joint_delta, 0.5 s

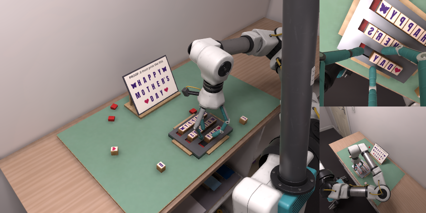R joints 125 49 -84 127 -68 100 -11, 391 -132 64, 0 -2 -100, 2 -100 2, 40, tips 0 -26 200, 23 13 200, -23 13 199. Torso joints 153. Base. Camera 17 447 780, 54 -52 -66, -69 -72 0

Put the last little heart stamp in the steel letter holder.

R476293493300453492291499t500501499i500500500m500500500 B500500500
